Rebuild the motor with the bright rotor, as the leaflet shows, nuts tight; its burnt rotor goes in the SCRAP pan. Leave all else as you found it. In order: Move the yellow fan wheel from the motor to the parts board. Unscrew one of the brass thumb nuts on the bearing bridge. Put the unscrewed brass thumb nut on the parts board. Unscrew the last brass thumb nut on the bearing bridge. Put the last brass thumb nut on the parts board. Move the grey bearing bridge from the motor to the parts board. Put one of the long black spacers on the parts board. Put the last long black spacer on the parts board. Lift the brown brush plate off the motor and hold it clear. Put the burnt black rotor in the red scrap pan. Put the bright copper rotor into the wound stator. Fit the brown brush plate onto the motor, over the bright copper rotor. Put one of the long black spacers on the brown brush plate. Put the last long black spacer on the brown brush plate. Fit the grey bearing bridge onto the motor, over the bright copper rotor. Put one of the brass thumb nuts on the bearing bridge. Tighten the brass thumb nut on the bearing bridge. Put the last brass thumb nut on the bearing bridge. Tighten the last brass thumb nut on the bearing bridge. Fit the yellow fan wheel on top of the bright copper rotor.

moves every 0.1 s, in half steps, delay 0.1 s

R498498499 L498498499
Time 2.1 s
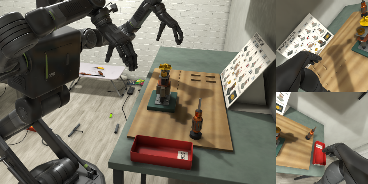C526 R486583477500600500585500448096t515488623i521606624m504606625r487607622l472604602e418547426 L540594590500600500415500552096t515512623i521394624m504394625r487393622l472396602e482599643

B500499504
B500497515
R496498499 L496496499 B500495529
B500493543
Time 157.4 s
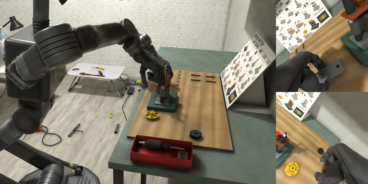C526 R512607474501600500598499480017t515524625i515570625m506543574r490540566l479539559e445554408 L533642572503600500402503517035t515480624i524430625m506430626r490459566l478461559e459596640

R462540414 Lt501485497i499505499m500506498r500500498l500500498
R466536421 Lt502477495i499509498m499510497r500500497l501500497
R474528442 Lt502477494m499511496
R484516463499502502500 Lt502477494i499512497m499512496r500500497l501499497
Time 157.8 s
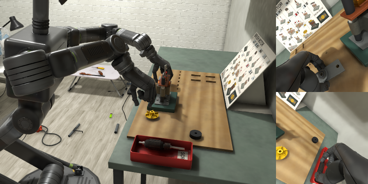C526 R505615458501600500598499480017t515524625i515570625m506543574r490540566l479539559e435563397 L533642572503600500402503517033t515478624i523430625m506430625r490459564l479461558e459596640

R492506483 Lr500500497
R496500495 Ll500500498
Lr500500497l500500498
hold
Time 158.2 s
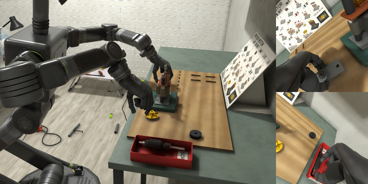C526 R503618452500600499598500479017t515524625i515570625m506543574r490540566l479539559e431567394 L533642572503600500402503517033t515478624i524430625m506430625r490460560l479460554e459596640

Lr500499497l500499498
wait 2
Lr499499498l500499499
hold
R498498503
hold
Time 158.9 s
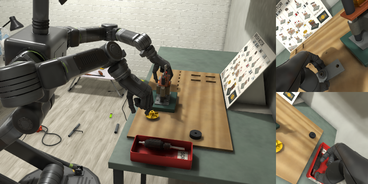C526 R503618453500600499598500479017t515524625i515570625m506543574r490540566l479539559e431567395 L533642572503600500402503517033t515478624i524430625m506430625r490458556l478459552e459596640

hold
L498482499
L497464498
L498436489
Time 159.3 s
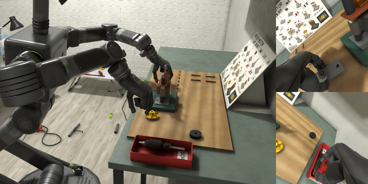C526 R503618453500600499598500479017t515524625i515570625m506543574r490540566l479539559e431567395 L533641572503600500402503517033t515478624i524430625m506430625r490458556l478459551e460596640

L496416481
L497400472
R498498499 L496398466e525452474
L499396463500502500500e525446471
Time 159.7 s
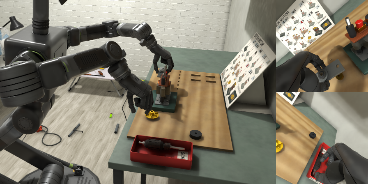C526 R503618453500600499598500479017t515524625i515570625m506543574r490540566l479539559e431567395 L533625568503600500402503517033t515478624i524430625m506430625r490458556l478459551e462590637

L497396462
L497402454
L496412442
L496434425
